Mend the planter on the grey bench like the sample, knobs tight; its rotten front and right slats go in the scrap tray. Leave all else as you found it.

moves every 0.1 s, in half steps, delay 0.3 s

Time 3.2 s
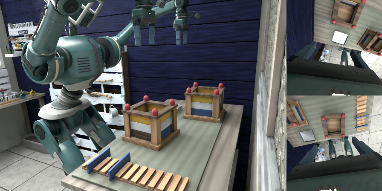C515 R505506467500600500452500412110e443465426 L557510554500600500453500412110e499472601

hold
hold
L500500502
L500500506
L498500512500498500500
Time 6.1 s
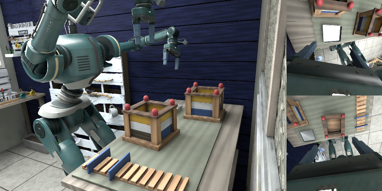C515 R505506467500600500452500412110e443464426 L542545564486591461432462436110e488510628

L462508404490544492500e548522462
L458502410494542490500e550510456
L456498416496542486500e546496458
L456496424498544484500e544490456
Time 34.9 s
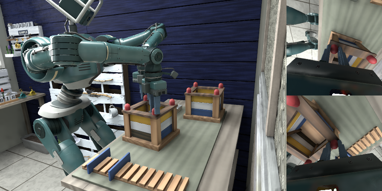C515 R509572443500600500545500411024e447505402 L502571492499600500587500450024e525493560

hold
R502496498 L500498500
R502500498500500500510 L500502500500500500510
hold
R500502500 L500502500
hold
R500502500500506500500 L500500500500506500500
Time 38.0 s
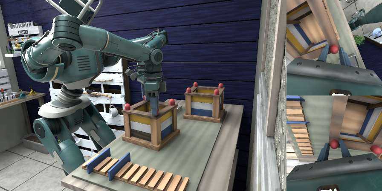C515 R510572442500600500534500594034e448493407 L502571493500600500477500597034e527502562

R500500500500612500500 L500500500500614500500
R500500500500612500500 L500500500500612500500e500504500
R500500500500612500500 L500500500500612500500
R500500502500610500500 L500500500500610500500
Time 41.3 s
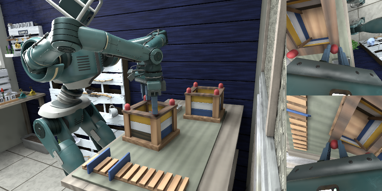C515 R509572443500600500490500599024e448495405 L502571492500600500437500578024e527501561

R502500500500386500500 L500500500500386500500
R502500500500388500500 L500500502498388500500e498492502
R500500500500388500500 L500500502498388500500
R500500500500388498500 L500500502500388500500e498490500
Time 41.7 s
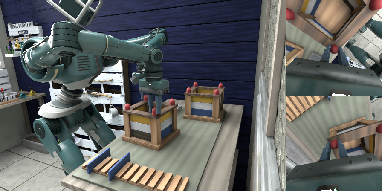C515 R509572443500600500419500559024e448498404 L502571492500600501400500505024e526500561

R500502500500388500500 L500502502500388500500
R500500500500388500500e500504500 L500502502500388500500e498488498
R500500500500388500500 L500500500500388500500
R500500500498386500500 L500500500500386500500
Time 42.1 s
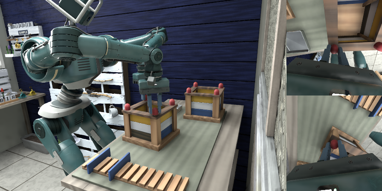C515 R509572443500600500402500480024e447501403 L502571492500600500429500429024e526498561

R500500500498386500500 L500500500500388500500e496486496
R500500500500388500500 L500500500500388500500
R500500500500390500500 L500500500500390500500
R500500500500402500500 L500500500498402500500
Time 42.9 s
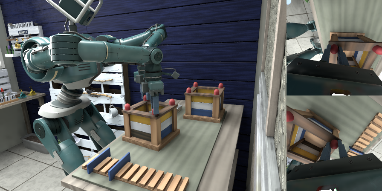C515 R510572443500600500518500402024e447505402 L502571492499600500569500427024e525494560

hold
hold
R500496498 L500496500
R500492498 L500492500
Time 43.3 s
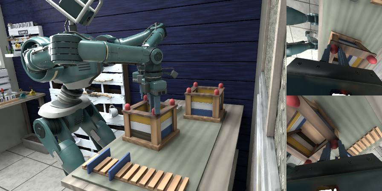C515 R510572443500600500545500411024e447505402 L502571492499600500587501450024e525493560

hold
hold
hold
hold
hold
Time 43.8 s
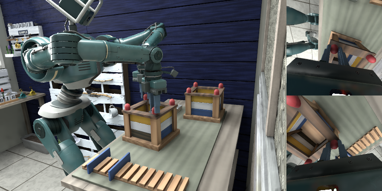C515 R509571443500600500545500411024e447504402 L502570492499600500586500450024e525493560

R500490500498502500500 L500492500500502500500
R498482498498508500500 L502484504500508500500
R494478494500530500500 L506478512500530500500
R490478490502556500500 L512478520500556500500
R486486484500580500500 L518486528500580500500
R482494480500598500500e478484486 L522496534502598500500e500510542
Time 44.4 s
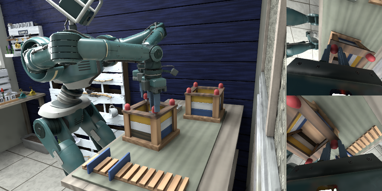C515 R509569442500600500542500409024e447503402 L502568493499600500585500447024e524492561

R480500478500606500500e476484486 L524500538502608500500e498510544
R480500478502608500500e476488486 L524500540500608500500e498516550
R478500478502608500500 L524506540500608500500e496518548
R480502478500610500500 L522514538502610500500e496518540
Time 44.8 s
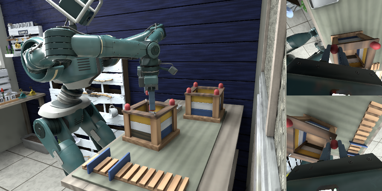C515 R506566439500600500488500401024e443501400 L506565499499600500545500411024e524493569

R480518478500610500500 L518538532502610500500e500532532
R480536478500608500500 L514564524500610500500e502538518
R480564478500608500500 L508586514500608500500e506540500
R480586478500610500500 L504594506500608500500
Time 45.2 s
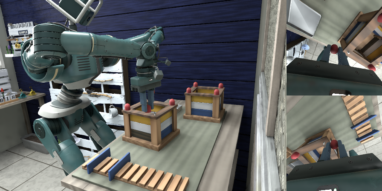C515 R503566435500600500427500432024e438498397 L510566506500600500476500403024e523497579

R480598478502610500500 L500600500500610500500
R480600480502608500500 L500600500500608500500
R482596480500604500500 L500588500500594500500e508532478
R482592480500596500500 L500574500500574500500
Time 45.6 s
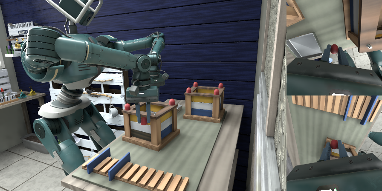C515 R498579430500600500401500517024e435502394 L513583511500600500409500459024e525506581

R486574484500572498500 L498552500500546500500
R492556490500546498500 L498534500500520500500
R496532496498522500500 L500516500500506500500
R498518500 L500506500
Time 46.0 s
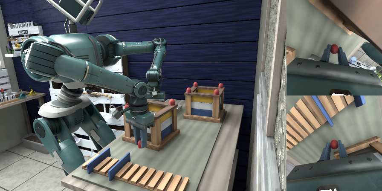C515 R494597426499600500434499575024e435511392 L513601511500600500402500521024e526514576

R500506500500502500500 L500502500
hold
R502502500
hold
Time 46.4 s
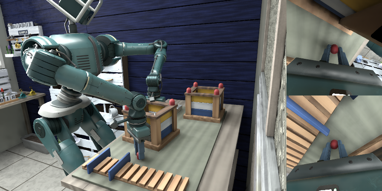C515 R492608424500600500459500591024e435516393 L513608511500600501407500536024e527517574

R500502500500500500519 L500502500500500500519
R500502500
hold
hold
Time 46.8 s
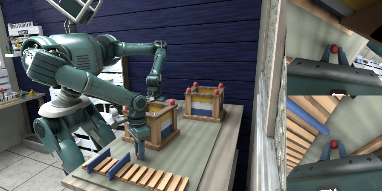C515 R492608424500600500460500591024e435516393 L513608511500600501407500536025e527517574

R500498500 L500496500
R500486500 L502486500
R500470502 L502472500
R498446506500508500500e492464498 L502448496500506500500
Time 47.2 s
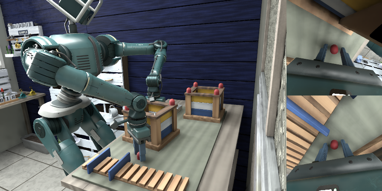C515 R492609424500600500460500591043e435516393 L513608511500600501407500536043e527517574

R496426514500524500500 L502426492500516500500
R492412530500552500500 L510412480500540500500
R486410546500578500500 L516410466500566500500
R484410556500594500500 L522410452500588500500e498448470
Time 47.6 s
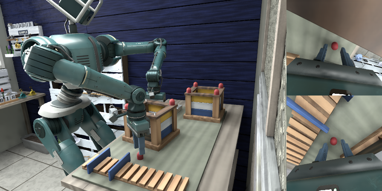C515 R492600425500600500464500593043e434512392 L513599510500600501408500539043e526514576

R482408560500604500500e502442514 L526408446502602500500
R482410564502608500500e506436520 L526408444502608500500
R482416564502610500500e508442522 L526414444500608500500
R482432564502610502500e512450524 L526432444500608500500
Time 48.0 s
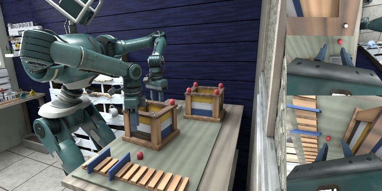C515 R489580435501600500522500598043e432502392 L517580502501600500440500580043e526504574

R482452564502610502500e516454528 L526454444500610500500
R482478562500610500500 L526476444500610500500
R482496562500606500500 L526492444502610500500
R484510554502592500500 L526502444502610500500
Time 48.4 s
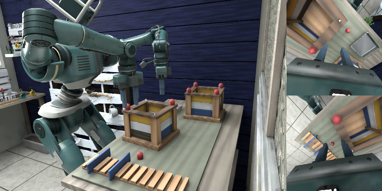C515 R485564449500600500586500551043e434489397 L522563490500600500517500599043e525496565

R488516542502574500500 L524508446500604500500e498516450
R492514524500548500500 L520512456498588500500
R498508510500522500500 L516516466500568500500
R500504504 L510512480500538500500
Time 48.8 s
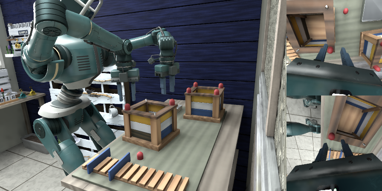C515 R482563461500600500598500482043e439482404 L528561478500600500583500556043e526499554

L504508492500516500500
hold
L500500500
hold
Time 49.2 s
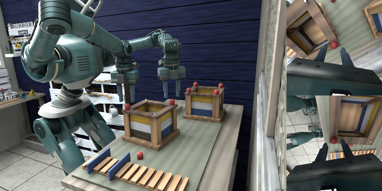C515 R481565463500600500594500466043e441481406 L531564472499600500598501519043e525503546

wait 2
R500510500 L500510500
R500522500 L498522500
R500534500 L498534502
R500538500 L498538502
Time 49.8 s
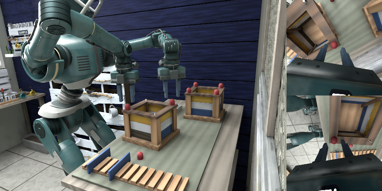C515 R481565463500600500594500467043e441481406 L531564472500600500599500517043e525503546

R500526500 L500526500
R500510500
L500500500
L500500500
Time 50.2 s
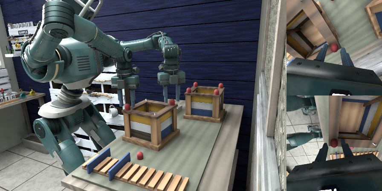C515 R481571463500600500594500467043e444484406 L531570472500600500599500517043e526506546

R500500500500500500473 L500500500500500500473
L500500500
hold
hold
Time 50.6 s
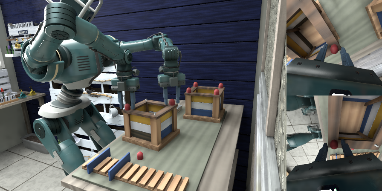C515 R481573463500600500594500467042e444485407 L531571472500600500599500517043e526507546

hold
hold
R502500500500500500492 L500500500500500500492
hold
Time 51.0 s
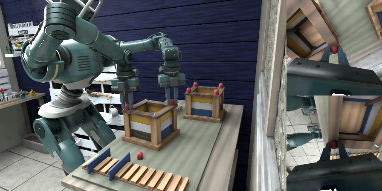C515 R481573463500600500594500467024e444485407 L531571472500600500599500517024e526507546

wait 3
R502500500500470500500 L500500500498468500500e500492500
R502500500500436500500 L500500500498434500500
R502500500500408500500 L500500500500408500500
R502500500500394500500e498514494 L500500500500394500500e498490498
R502500500500388500500 L500500500500390498500
R502500500500388500500 L500500500500388498500
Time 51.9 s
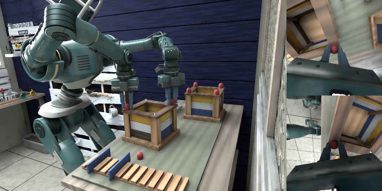C515 R481573463500600500600500496024e444486406 L531571472500600500588500547024e526506546

R500500500500386500500 L500500500500388498500e498490498
R500500500498386500500 L500500502500388498500
R500500500498388500500 L500500502500388498500e498488500
R502500500498388500500 L500500502500388500500e496484496
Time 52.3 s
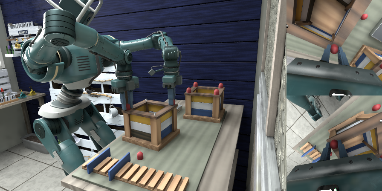C515 R481573463500600500578500563024e444489404 L531571472500600500536500593024e526505545

R502500500498388500500e502506500 L500500502498388500500
R502500498498388500500 L500500502498386498500
R500500498498388500500 L500500502500386498500
R500500498498388500500 L500500502500388500500e496486498
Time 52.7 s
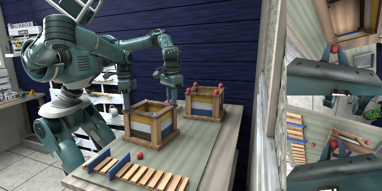C515 R481573464500600500494500600024e444493403 L531571472500600500446500584024e525502545

R502500500498386500500 L500500502500388500500
R502500500498388500500e502508498 L500502502500388498500
R502500498498388500500 L500502502500388498500
R502500498500388498500 L500502502500388498500e496486498
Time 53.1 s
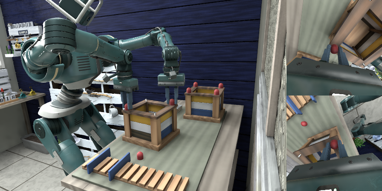C515 R481573464500600500422500563024e444495402 L531571472500600500401500516024e524499544

R502502498500388498500 L500502504500386498500
R502502498498388500500e500504500 L500502504500388498500e496482496
R502502498498386500500 L500502504500388500500
R502502498500386498500 L498502502500388500500e494484494
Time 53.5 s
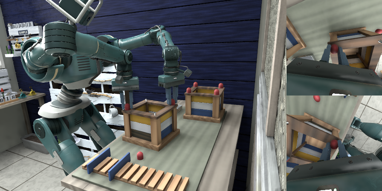C515 R481573464500600500401500485024e444497401 L531571472500600500422500438024e524497543

R502502498500388500500 L498502502500386500500
R502502498500388500500 L498502502500386500500e492480494
R502502500500388500500 L500502502500388500500
R502502500500388498500e500502500 L500502502500388500500e490478494
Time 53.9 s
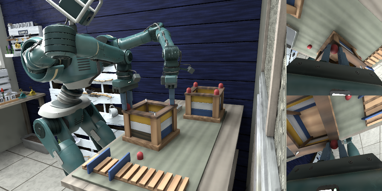C515 R481572464500600500445500416024e444499401 L531571472500600500493500400024e523494542

R502502500500388498500 L500502502500388498500
R502502500498390500500 L500502502500390498500
R502502500498402500500 L500502502500402498500e488478490
R502502500500420500500 L500502502498420498500
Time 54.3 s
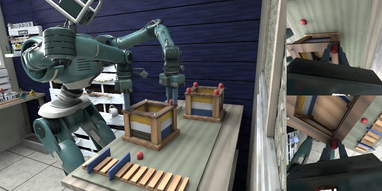C515 R481572464500600501525501403024e444501400 L531571472499600500570501428024e521490541

R502502500500454498500 L500502502500452498500
R502502500500484498500
hold
hold
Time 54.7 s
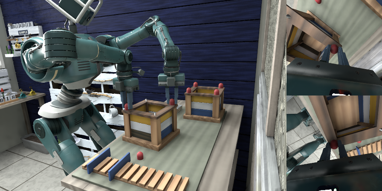C515 R481572464499600500579501438024e444502400 L531571472500600499599500486024e519486539

R502502500500500500511 L500502502500500500511
hold
hold
hold
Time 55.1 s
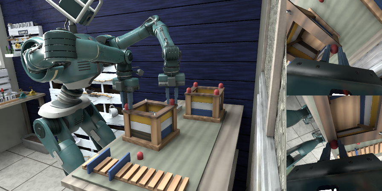C515 R481572464500600500581501441024e444502400 L530571472500600500599500489025e518485539

R498500500500506498500 L500500500500506498500
R500500500500532500500 L500500500500534500500
R500500500500564500500e500490502 L500500500500564500500
R500500500500588500500 L500500500500590500500
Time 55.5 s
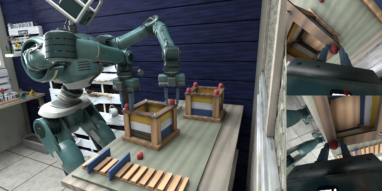C515 R481573464500600500581500441035e444503400 L531571472500600500599500489035e519485539

R500500500500604500500 L500500500502604502500e508516506
R500500500500612500500 L500500500502610502500
R500500500500612500500 L500500498500612500500
R500500500500612500500e498490502 L500502500500612500500e510520508
